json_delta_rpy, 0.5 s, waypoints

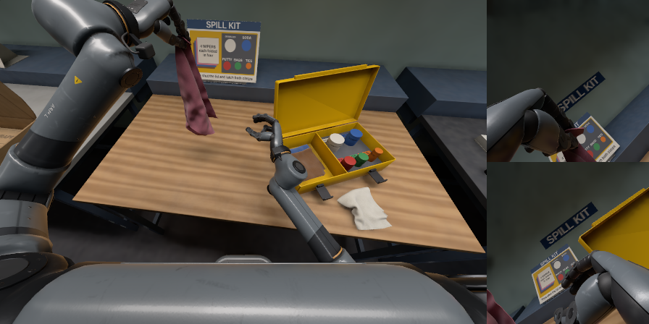R 558 -34 261, 57 81 -15, 81 -53 25, 31, tips 16 23 123, 26 71 125, 6 71 125, -13 40 67. L 618 156 495, 62 -27 -74, -67 31 -67, 0, tips 17 -38 125, 24 -53 126, 6 -52 125, -14 -43 56. Base. Head 0 55. Camera 122 1 655, 57 0 -82, 0 -100 0

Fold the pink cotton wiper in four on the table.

{"right": {"position": {"x": 28.3, "y": 74.9, "z": -4.9}, "rotation": {"roll": 9.5, "pitch": 6.4, "yaw": 5.4}, "thumb": {"thumb_x": 0.1, "thumb_y": -0.1, "thumb_z": 0.0}, "index": {"index_x": -0.2, "index_y": 0.1, "index_z": 0.0}, "middle": {"middle_x": 0.0, "middle_y": 0.3, "middle_z": 0.0}, "ring": {"ring_x": -0.2, "ring_y": 0.5, "ring_z": -0.5}}, "left": {"position": {"x": 0.1, "y": 0.0, "z": -0.2}, "thumb": {"thumb_x": 2.0, "thumb_y": -23.4, "thumb_z": -8.0}, "index": {"index_x": -1.1, "index_y": 13.7, "index_z": -5.2}, "middle": {"middle_x": 0.0, "middle_y": 10.7, "middle_z": -5.8}, "ring": {"ring_x": 0.2, "ring_y": 0.4, "ring_z": 0.3}}}
